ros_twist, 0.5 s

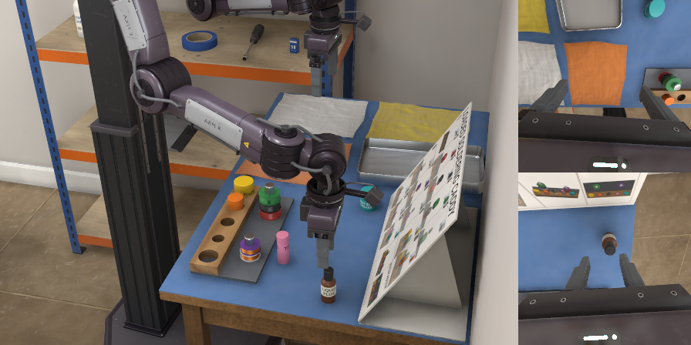R 496 -326 886, 0 0 -100, 12 -99 0, 45. L 360 107 1024, 0 0 -100, 0 -100 0, 110. Base. Camera 809 -1360 1755, -33 78 -54, 93 37 -4

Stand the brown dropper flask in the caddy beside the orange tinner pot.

right_twist: {linear: {x: 0.018, y: -0.015, z: -0.008}, angular: {x: 0.00, y: 0.00, z: -0.05}}
right_gripper: {position: 0.045}
left_twist: {linear: {x: -0.001, y: 0.000, z: 0.000}, angular: {x: 0.00, y: 0.00, z: 0.00}}
left_gripper: {position: 0.110}
cmd_vel: {linear: {x: 0.000, y: 0.000}, angular: {z: 0.000}}
